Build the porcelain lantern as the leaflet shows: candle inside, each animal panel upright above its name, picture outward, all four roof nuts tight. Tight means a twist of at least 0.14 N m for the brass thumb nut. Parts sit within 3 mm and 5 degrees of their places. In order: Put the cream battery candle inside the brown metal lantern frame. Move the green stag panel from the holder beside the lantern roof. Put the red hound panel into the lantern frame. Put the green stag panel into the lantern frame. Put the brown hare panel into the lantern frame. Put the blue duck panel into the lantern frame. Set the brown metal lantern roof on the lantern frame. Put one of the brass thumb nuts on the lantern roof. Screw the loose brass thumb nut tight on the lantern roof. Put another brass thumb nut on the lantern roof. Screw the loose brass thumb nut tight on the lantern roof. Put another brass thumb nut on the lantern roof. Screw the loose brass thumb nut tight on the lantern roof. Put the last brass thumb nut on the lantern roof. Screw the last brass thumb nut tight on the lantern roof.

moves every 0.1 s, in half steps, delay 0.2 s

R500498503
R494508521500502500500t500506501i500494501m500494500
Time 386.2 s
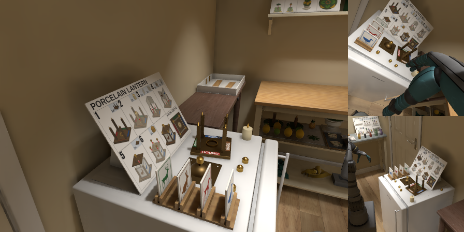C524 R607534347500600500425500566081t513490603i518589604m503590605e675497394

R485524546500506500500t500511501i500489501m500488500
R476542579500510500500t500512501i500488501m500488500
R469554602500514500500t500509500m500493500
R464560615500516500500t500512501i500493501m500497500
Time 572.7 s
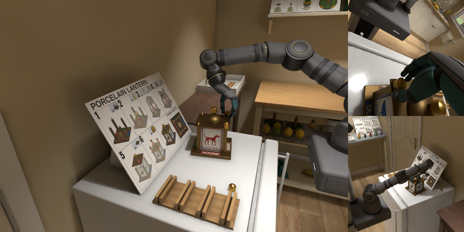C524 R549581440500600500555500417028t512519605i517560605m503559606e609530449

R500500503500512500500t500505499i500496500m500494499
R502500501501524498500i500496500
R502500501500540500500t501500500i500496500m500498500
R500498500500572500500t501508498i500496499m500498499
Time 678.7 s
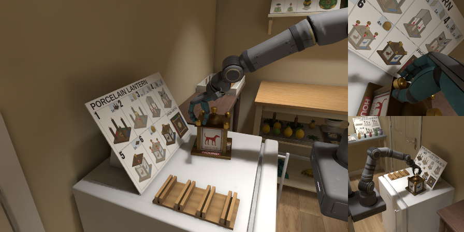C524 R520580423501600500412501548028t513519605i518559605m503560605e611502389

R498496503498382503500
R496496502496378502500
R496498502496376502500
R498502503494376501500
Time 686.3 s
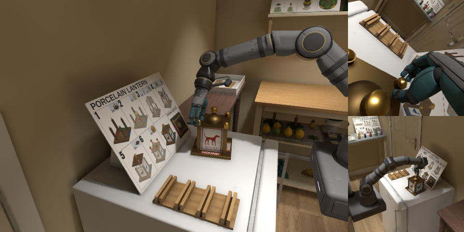C524 R519581423500600500446500416028t513519604i517559605m503559605e601518416

R502500501500504500500t500504500i500496500m500495500
R502500501500506500500i500496500
R502500501500512500500t500504500i500496500m500495500
R502498501500522500500t500503500i500496500m500496500
R500500500501540498500t500503500i500496500
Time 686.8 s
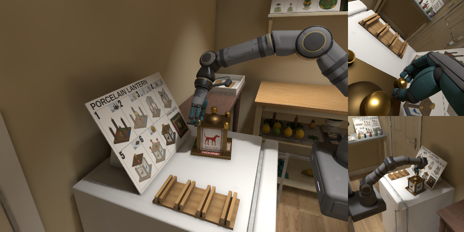C524 R519581423500600500444500417021t513522604i517556605m503555605e601517416

R500498500501572498500t500503500i500501500m501500500
R500500500500604500500t500506499i500495499m501497499
R502500501502628501500t503522492i499484494m501492497
R503500500502634501500t506534482i499475489m500487494
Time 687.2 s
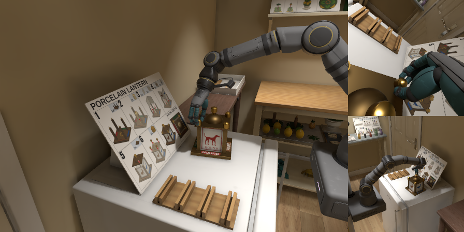C524 R519581423501600500423501436017t512524604i518554606m503553605e607510411

R503500500500628500500t507536480i499475487m500487493
R501498498500618500500t506533482i499475488m501487494
R500498500500610500500t506530485i499477490m501488495
R500500497500608500500t505526488i499479491m501490496
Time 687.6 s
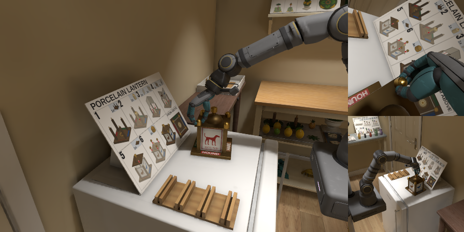C524 R520582423501600500400501497012t511527603i518553605m503551605e612503400

R498500499502610501500t505522491i498483493m500491496e464514401
R500500500503618500500t504516494i501486495m500494497
R499498502503628500500t502513496i503488497m500495499
R497498500503636500500t501511497i501489497m500496499
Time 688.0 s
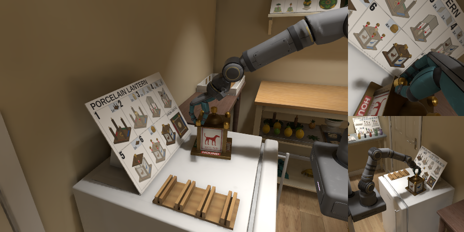C524 R520582423501600498423502564012t514527604i515553605m503550605e607504381

R497498500503638500500t501511497i499490497m501497499
R497498500504638498500t501510497i499492497m501498499
R498498499502636497500t502509497i500494498
R500500500501620498500t503511497i500493498
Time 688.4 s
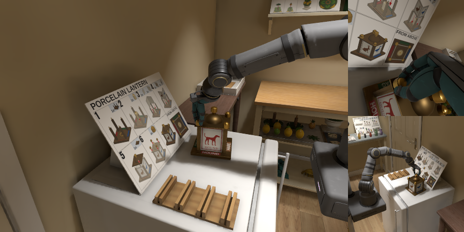C524 R519581424499600499489501599014t512525604i518552605m503550605e594515371

R500500500501596498500t504516495i500491497m500496498
R500500500501560498500t505521493i499487495m500494497
Rm500493497
Ri499486495
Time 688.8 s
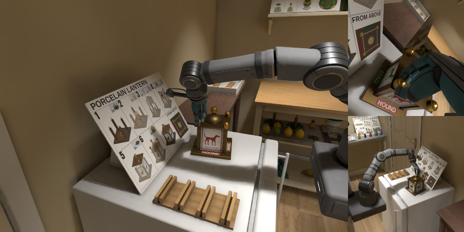C524 R519581423499600500553500585014t511525604i518552605m504551605e581530376

hold
hold
R499498502500496500500t503511497i499493498m500497499
R499498502500490500500t500501500i499499500m500499500
R499496502500476500500t500499500i500501500m500501500
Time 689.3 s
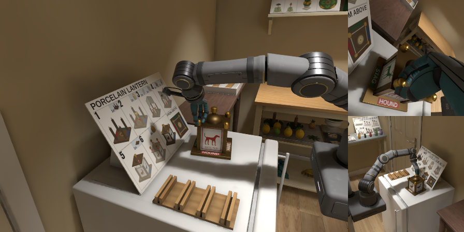C524 R519581423500600500560500580013t511526604i519552605m503550605e581531377

R500494500500460500500t500499500i500501500m500502500
R500492500500426500500t500499500i500502500m500502500
R502492501500396500500t500498500i500502500m500502500
R502494501500372500500t501495499i500506499m500507499
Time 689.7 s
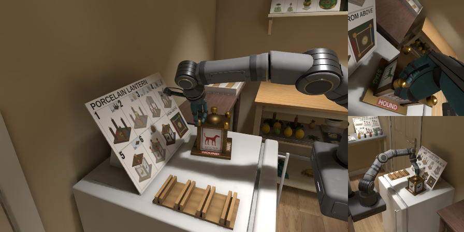C524 R519581424500600500547500588017t511524604i519554606m503552605e585525373

R503496500500364500500t501495500i500505500
R503498500500360500500t501497500i499503500
R501500498500362500500m501502500
R501500498500368500500
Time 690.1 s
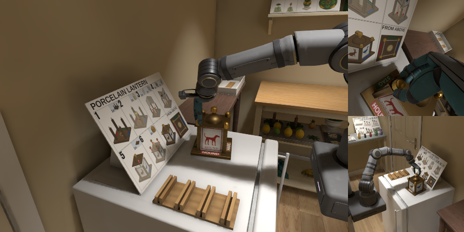C524 R519580424500600499478501597028t512519604i518560605m503559605e600509373

R502498501500378500500
R500496503500386503500
R501496506500390503500
R499496504499392502500
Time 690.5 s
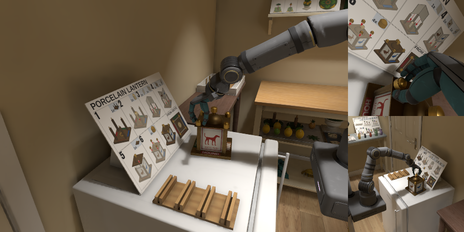C524 R520581423502600500417502555029t512518604i518560606m504560605e610502387

R499494504499384502500
R498496503496372502500
R498498503496364502500
R499500502496360502500
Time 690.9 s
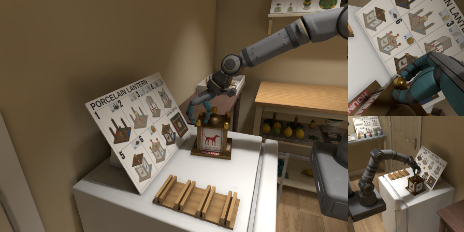C524 R520580423502600502400502494029t512518604i518560606m504560605e611504401

R499500502496360502500
R500502503497362500500
R502504504496386499500
R502506504497418498500
